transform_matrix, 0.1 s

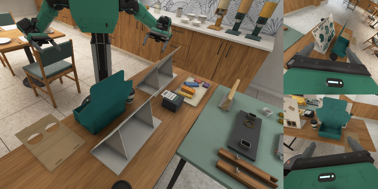R 406 -249 1111, 56 69 -45, 83 -50 26, 110. L 472 354 1174, 77 -44 -46, -44 -89 11, 110. Base. Camera 1344 124 1529, -76 17 -63, 14 99 8
right matrix: 0.049 0.826 0.562 0.406 0.521 -0.501 0.691 -0.249 0.852 0.258 -0.455 1.111; gripper: 0.110
left matrix: 0.461 -0.445 0.768 0.472 -0.117 -0.888 -0.444 0.354 0.879 0.115 -0.462 1.174; gripper: 0.110
base: 0.000 0.000 0.000

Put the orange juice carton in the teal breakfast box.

right matrix: 0.048 0.826 0.562 0.405 0.521 -0.501 0.691 -0.248 0.852 0.260 -0.454 1.112
left matrix: 0.523 -0.436 0.732 0.477 -0.136 -0.891 -0.433 0.366 0.841 0.127 -0.526 1.170
